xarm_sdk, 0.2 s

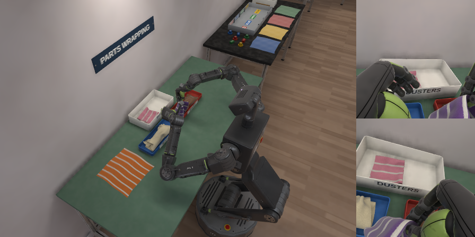R 527 -111 202, -6 30 -95, 96 -25 -14, 0, tips 13 35 124, 20 49 125, 4 50 127, -13 48 122, -28 49 109. L 509 11 225, 15 -73 -67, -99 -12 -9, 54, tips 15 -12 124, 21 -81 125, 4 -81 125, -13 -82 122, -28 -84 109. Base. Camera -164 982 1407, 37 -58 -73, -85 -53 -1
right.set_servo_cartesian([527.1, -111.2, 202.4, -171.6, -15.9, 72.9])
right.set_gripper_position(1)
right.move_thumb(13.1, 34.6, 124.5)
right.move_index(20.4, 49.0, 125.1)
right.move_middle(4.4, 50.2, 126.5)
right.move_ring(-12.5, 47.6, 122.0)
right.move_little(-28.0, 49.1, 109.3)
left.set_servo_cartesian([508.8, 11.4, 224.9, -172.2, -47.7, -88.9])
left.set_gripper_position(479)
left.move_thumb(15.0, -12.3, 124.5)
left.move_index(21.1, -81.4, 125.1)
left.move_middle(4.3, -81.4, 125.1)
left.move_ring(-12.5, -81.8, 122.0)
left.move_little(-27.9, -83.6, 109.0)
base.move(0.0, 0.0, 0.0)

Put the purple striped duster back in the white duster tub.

right.set_servo_cartesian([526.0, -108.2, 202.3, -172.9, -16.9, 68.2])
right.set_gripper_position(0)
right.move_thumb(16.6, 54.6, 117.5)
right.move_index(19.8, 38.7, 120.4)
right.move_middle(4.7, 43.0, 123.0)
right.move_ring(-12.5, 47.4, 121.9)
right.move_little(-27.8, 49.6, 109.2)
left.set_servo_cartesian([504.5, 8.0, 222.2, -172.5, -49.7, -85.8])
left.set_gripper_position(482)
left.move_thumb(15.1, -11.9, 124.4)
left.move_index(21.1, -81.6, 125.1)
left.move_middle(4.3, -81.5, 125.1)
left.move_ring(-12.5, -82.0, 122.0)
left.move_little(-27.8, -83.8, 108.9)
base.move(-0.2, -0.1, 0.0)
